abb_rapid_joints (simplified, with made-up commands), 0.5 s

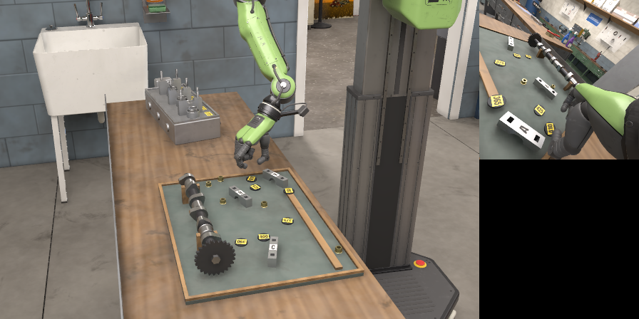R joints -57 80 108 -55 127, 273 -544 906, 4 -10 -99, 53 -84 10, 23, tips 16 20 107, 17 74 108, 6 43 75, -10 40 66. Torso joints 833. Base. Camera 1580 -792 1562, -89 15 -43, 17 99 -1
MoveAbsJ [-56.8,79.6,108.1,-54.6,126.6], v10, fine, tool0;
g_MoveTo 23.2;
Set_thumb [16.4,20.2,106.8];
Set_index [16.7,73.6,107.9];
Set_middle [5.8,43.2,74.7];
Set_ring [-10.0,40.2,65.9];
Set_torso [832.5];
Set_base [0.0,0.0,0.0];

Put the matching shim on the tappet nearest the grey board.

MoveAbsJ [-63.5,87.9,109.0,-54.8,137.2], v80, fine, tool0;
g_MoveTo 23.1;
Set_thumb [16.7,20.1,106.7];
Set_index [16.7,72.9,108.0];
Set_middle [5.8,43.3,74.8];
Set_ring [-10.0,40.3,65.8];
Set_torso [814.3];
